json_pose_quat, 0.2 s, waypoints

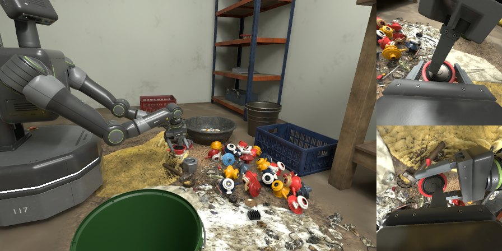R 660 -27 183, 23 27 -93, 16 94 31, 0. L 651 -42 161, 8 -91 -41, -99 -11 5, 76. Camera 399 -1022 625, 28 91 -31, 96 -29 1
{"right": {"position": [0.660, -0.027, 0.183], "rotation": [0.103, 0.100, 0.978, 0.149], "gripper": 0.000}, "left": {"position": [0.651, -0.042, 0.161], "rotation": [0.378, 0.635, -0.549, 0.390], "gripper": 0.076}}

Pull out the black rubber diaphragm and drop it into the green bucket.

{"right": {"position": [0.660, -0.025, 0.183], "rotation": [0.106, 0.100, 0.977, 0.155]}, "left": {"gripper": 0.066}}
